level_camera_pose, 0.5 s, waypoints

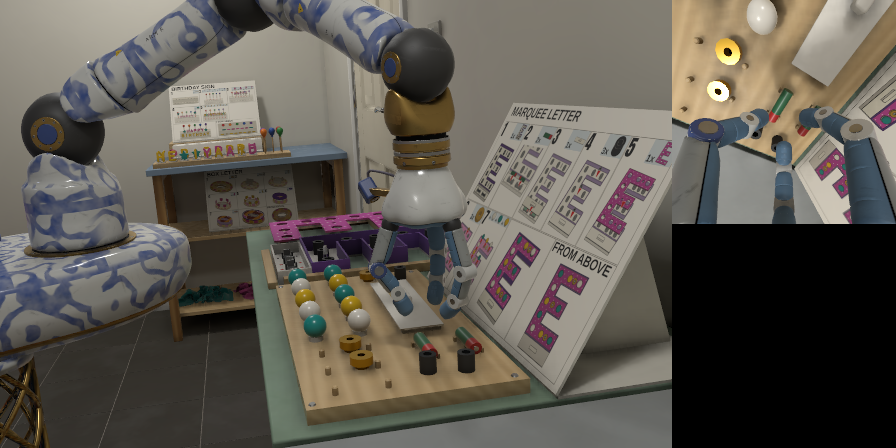R 85 243 695, 0 100 0, 99 -1 15, 36, tips 0 -26 147, 23 13 147, -23 13 147. Base. Camera 304, -2 21 98, 100 7 0
R521561424500600500599499515036t500500500i500500500m500500500 B500500500

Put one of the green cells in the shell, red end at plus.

R521568424501600500599499515037
